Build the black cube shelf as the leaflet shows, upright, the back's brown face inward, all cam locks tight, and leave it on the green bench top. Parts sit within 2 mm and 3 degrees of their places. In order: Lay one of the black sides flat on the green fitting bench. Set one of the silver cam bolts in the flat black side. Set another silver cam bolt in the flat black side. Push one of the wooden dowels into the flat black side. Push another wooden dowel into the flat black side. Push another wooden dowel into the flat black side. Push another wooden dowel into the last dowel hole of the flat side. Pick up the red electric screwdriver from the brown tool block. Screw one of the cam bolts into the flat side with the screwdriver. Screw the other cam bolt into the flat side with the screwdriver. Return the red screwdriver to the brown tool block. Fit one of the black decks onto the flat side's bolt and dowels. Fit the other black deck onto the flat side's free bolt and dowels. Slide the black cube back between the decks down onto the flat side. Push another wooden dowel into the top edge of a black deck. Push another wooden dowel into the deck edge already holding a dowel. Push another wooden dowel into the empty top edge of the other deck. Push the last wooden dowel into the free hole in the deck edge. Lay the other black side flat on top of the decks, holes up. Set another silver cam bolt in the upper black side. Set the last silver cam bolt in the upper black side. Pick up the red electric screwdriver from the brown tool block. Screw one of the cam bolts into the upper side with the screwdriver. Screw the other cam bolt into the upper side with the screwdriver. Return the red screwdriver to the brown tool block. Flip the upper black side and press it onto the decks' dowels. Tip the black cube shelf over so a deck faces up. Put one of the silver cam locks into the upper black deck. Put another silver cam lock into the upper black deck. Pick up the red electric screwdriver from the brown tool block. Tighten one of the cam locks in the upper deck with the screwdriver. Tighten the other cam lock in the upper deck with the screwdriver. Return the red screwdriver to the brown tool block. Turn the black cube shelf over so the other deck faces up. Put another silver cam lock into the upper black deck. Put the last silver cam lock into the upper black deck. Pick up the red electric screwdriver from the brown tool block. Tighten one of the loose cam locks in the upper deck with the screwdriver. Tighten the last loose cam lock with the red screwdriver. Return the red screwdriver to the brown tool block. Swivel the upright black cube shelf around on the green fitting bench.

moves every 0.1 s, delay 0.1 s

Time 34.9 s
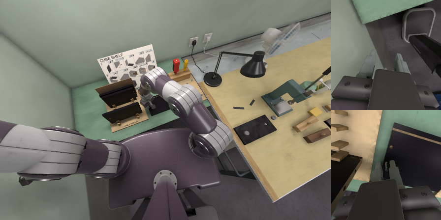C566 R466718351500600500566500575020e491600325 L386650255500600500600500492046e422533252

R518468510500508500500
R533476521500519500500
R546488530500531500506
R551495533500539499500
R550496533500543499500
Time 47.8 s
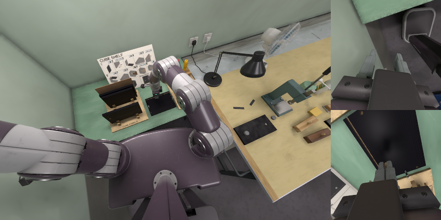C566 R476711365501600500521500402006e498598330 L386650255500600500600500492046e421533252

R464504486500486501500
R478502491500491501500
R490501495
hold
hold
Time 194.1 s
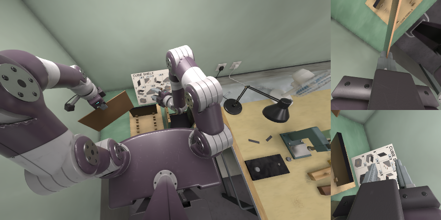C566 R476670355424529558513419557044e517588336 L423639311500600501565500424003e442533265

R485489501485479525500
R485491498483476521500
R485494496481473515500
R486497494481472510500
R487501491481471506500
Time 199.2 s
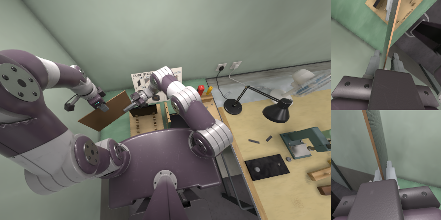C566 R434672322424501435435500576007e497611334 L423639311500600500565500424030e442533265

L502493499
R502501499 L501486499e502495494
R502504499 L501478498
R501507499 L501477499
R501509498 L502483499
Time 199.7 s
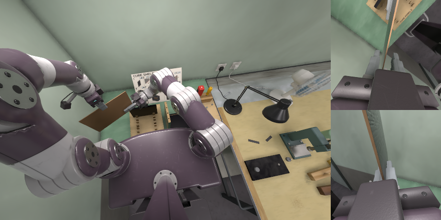C566 R434675322424500434434500576007e497614334 L423632311500600501565501424030e444532260

R501506499 L501490499
L501496499
hold
R501499499
hold
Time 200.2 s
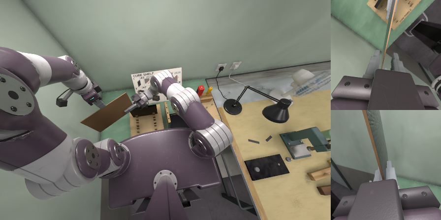C566 R434677322424501435435500576007e497616333 L423630311500600500565500424030e445531259

hold
hold
L502499499
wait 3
L494499495500497501500
L485499490500494501500
L472499481500488500500
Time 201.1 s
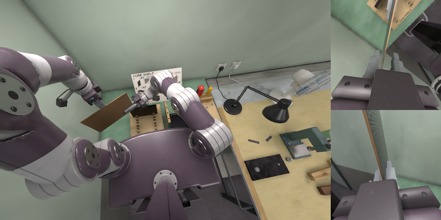C566 R434677322424501435435500576007e497616333 L421630310499600500567501426030e444531259

L461499472500483500500
L455499462500479500500
L455499454499477501500
L460499448499476501500
R502498499500501501500 L467499446499477501500
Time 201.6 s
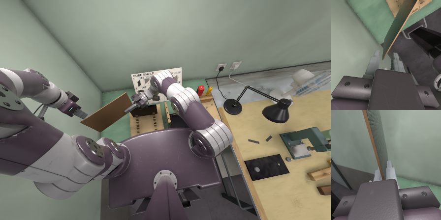C566 R434677322424501435435500576007e497616334 L401630293501600501588500453030e442531255

R504496501502506502500 L475499448499479501500
R505494504504511502500 L481501449498481502500
R507490509508519503500 L485507446498480501500
R510486512511525504500 L488513441498478501500
R513483513512528503500 L493522440498478501500
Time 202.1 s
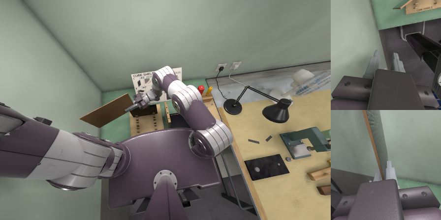C566 R436674325412503453453490588007e500605334 L388632266500600502599500489030e440531252

R514482514512528501500 L498531443498480501500
R516481516513528500500 L504539448499482500500
R518480517513528498500 L509544453499484500500
R520478518512528495500 L512544457498485501500
R523477518511527493500 L512540462498487501500
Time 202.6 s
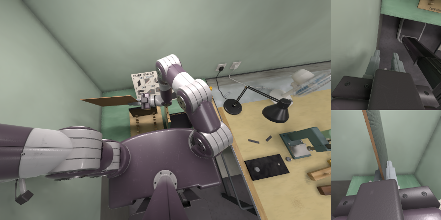C566 R445665334401510506502469595007e503588331 L388651240500600502597499523030e425537245

R526475519510527490500 L510531472498490501500
R529473519508526487500 L507519482498494500500
R532473520505524483500 L504508491499497500500
R536473520502523481500 L503502496
R541474518499521479500
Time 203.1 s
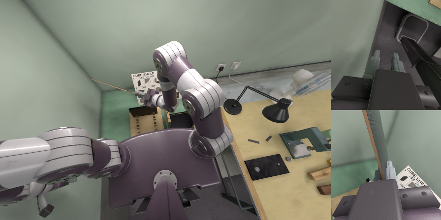C566 R460652345420531552532450580007e505563317 L391663230500600501594500535030e419542239

R546475515496518477500e531440455
R551479511492514475500e542446450 L501499500
R555483507490510474500e547457449 Le487494495
R556487502489504473500e542470457
R557491498487498472500
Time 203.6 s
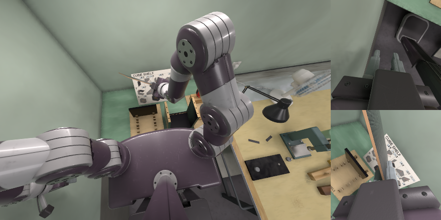C566 R486643350458567562527444579007e525538293 L391663229500600500594500535030e415541238

R559496495484494473500
R560499495483493475500
R556500495484494480500
R549500495484494485500
R545499495483494489500
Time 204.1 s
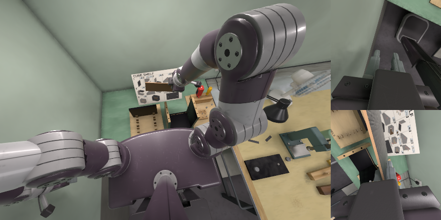C566 R515643346488593534496465594007e535532288 L391663229500600500594500535030e415541238

R548500494482494490500
R548500493481495492500
R537500495484496494500
R524499498490497497500
R512499500
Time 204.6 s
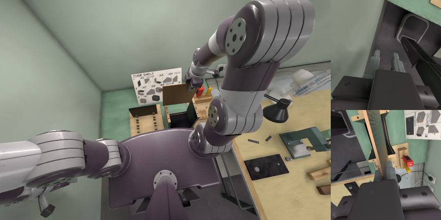C566 R535643341499600502483498598007e539533295 L391663229500600500594500535030e415541238

R505499501499500499500
hold
hold
hold
hold
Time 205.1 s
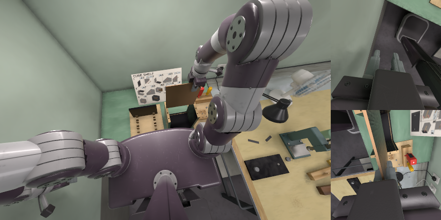C566 R538643342501600500482500598007e540534296 L391663229500600500594500535030e415541238

R501500502 L501499501
R501501502 L500500501
L500500501
hold
hold
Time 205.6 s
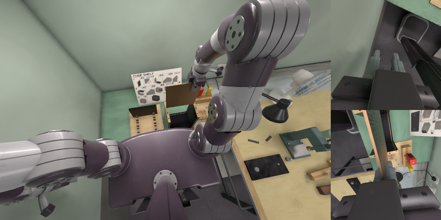C566 R538644342501600500482500598007e540534296 L391663230500600500594500535030e415541238

R501499505
R501499511500499499500
R500500518500499497500
R500501522501499497500
R500503521501500498500
